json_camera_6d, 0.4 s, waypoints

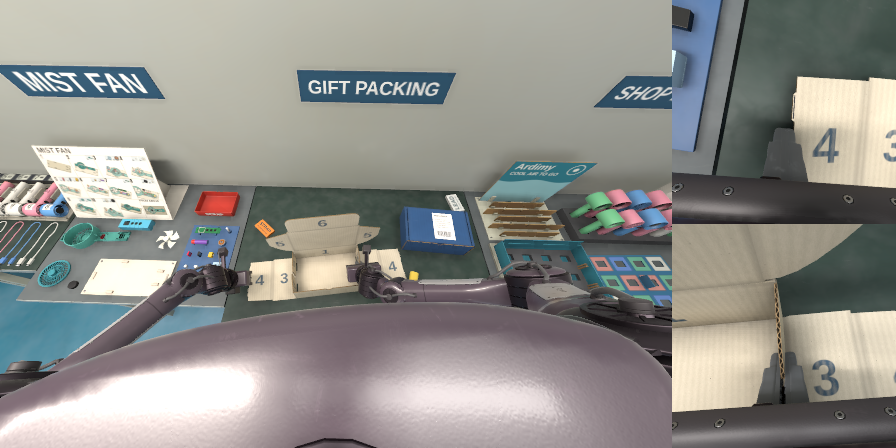R 86 152 844, -6 -8 99, 99 -9 6, 2. L -329 203 821, 6 23 97, 99 -12 -3, 0. Base. Head -6 60. Camera 1639, 0 -50 -87
{"right": {"position": [0.086, 0.152, 0.844], "rotation": [-0.089, -0.992, -0.089, 0.994, -0.095, 0.057], "gripper": 0.002}, "left": {"position": [-0.329, 0.203, 0.821], "rotation": [-0.108, -0.965, 0.238, 0.992, -0.119, -0.034], "gripper": 0.000}, "base": [0.000, 0.000, 0.000], "head": [-0.100, 1.051]}

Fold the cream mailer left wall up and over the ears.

{"right": {"position": [0.085, 0.153, 0.847], "rotation": [-0.089, -0.992, -0.089, 0.994, -0.093, 0.050], "gripper": 0.000}, "left": {"position": [-0.322, 0.189, 0.799], "rotation": [-0.208, -0.966, 0.153, 0.959, -0.232, -0.162], "gripper": 0.000}, "base": [0.000, 0.000, 0.000], "head": [-0.099, 1.050]}
